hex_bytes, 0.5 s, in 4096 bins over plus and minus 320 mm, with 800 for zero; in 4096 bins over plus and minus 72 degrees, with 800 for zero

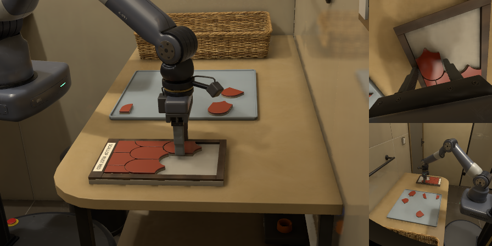R -32 523 1029, 0 100 0, -11 0 -99, 62. Base. Camera 1355, -2 42 91, 100 5 0

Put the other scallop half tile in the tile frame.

7BA6AA6F680B7F89947D2800800800
